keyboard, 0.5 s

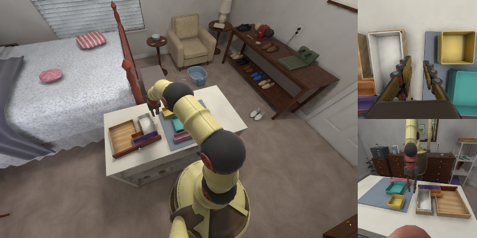R -194 879 633, -10 98 19, 91 0 42, 26. Camera 1029, 0 84 55, 100 0 0

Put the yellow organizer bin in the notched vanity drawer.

> d46 f26 w41 i5 j2
